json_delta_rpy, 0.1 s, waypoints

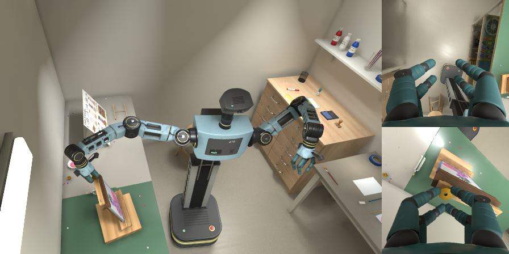R 208 -706 412, -2 20 -98, 69 71 13, 15, tips 18 -15 129, 19 16 130, -19 5 126, -19 -5 127. L 338 337 612, 31 0 -95, 26 -96 9, 36, tips 19 26 131, 19 -26 131, -19 -26 131, -19 26 131. Base. Camera 998 -429 1589, -69 18 -70, 13 98 12

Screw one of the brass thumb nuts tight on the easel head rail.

{"right": {"position": {"x": 0.6, "y": -1.4, "z": -0.1}, "rotation": {"roll": -0.2, "pitch": 0.6, "yaw": -1.7}, "grip": 0.01, "thumb": {"thumb_x": 1.0, "thumb_y": 25.3, "thumb_z": -13.6}, "index": {"index_x": 0.0, "index_y": -39.1, "index_z": -26.7}, "middle": {"middle_x": 0.0, "middle_y": -25.9, "middle_z": -19.0}, "ring": {"ring_x": 0.0, "ring_y": 26.7, "ring_z": -19.9}}, "left": {"position": {"x": 0.9, "y": -1.8, "z": -0.2}, "rotation": {"roll": -0.4, "pitch": -0.2, "yaw": -0.2}, "thumb": {"thumb_x": 0.0, "thumb_y": 0.2, "thumb_z": -0.1}, "index": {"index_x": 0.0, "index_y": -1.1, "index_z": 0.0}, "middle": {"middle_x": 0.0, "middle_y": 0.1, "middle_z": 0.0}, "ring": {"ring_x": 0.0, "ring_y": 0.7, "ring_z": -0.9}}, "base": {"forward": -0.2, "left": -0.1, "turn_left": 0.0}}
